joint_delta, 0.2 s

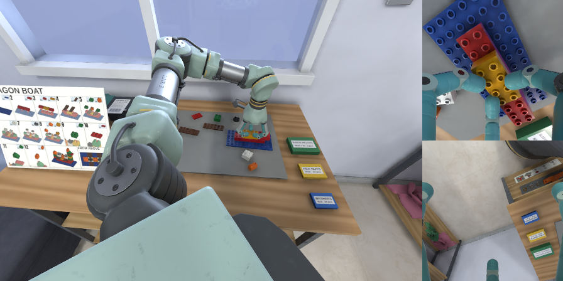R joints 113 35 -80 105 -116 136 114, 423 -155 315, 0 0 -100, 0 100 0, 142, tips 0 -82 147, 71 41 147, -71 41 147. L joints 105 65 -120 99 -113 87 57, 462 423 51, 1 2 -100, 64 77 2, 23, tips 0 24 131, 15 -9 130, -15 -9 130. Torso joints 265. Base. Head 59 46. Camera 62 68 542, 35 60 -72, 86 -51 0

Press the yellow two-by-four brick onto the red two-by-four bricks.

R500497496493499500495500 L474491498486507479503485t500493498i492505497m507504498 B500500500
